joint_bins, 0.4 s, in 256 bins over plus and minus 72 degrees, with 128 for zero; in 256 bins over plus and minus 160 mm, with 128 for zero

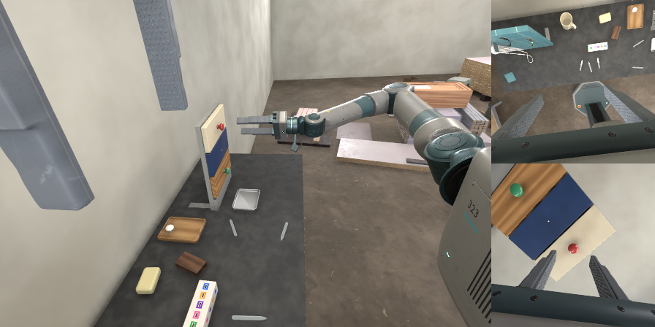R joints 61 95 -68 124 -13 -32 154, 637 -534 311, 100 -1 -1, 1 62 78, 70. L joints 154 10 -141 47 -26 115 -158, 560 199 625, 0 0 -100, 0 -100 0, 128. Torso joints 609. Base. Camera 449 355 691, 18 -84 -51, -98 -16 -8

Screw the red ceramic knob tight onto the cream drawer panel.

128 133 125 133 123 128 134 139 128 128 128 128 128 128 128 255 128 128 128 128
